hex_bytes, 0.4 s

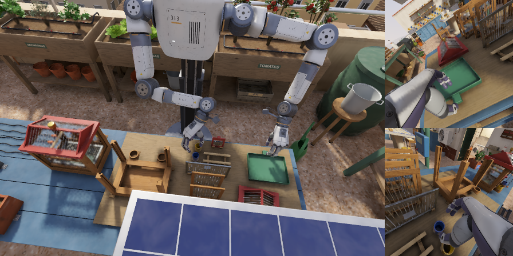R 35 815 477, 16 93 -34, -90 0 -44, 51, tips 15 14 124, 23 81 125, 6 80 125, -10 40 67, -21 39 60. L 422 851 494, -15 99 -7, 9 9 99, 46, tips 15 -16 124, 23 -77 126, 6 -77 125, -10 -40 66, -22 -39 60. Base. Camera 923, 2 81 59, 100 -3 0

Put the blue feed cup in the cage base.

7F87F68418008008007668008008008008008008008008008008008008008008007FE8067F980080080084A800800800800800800800800800800800800800800800800800800
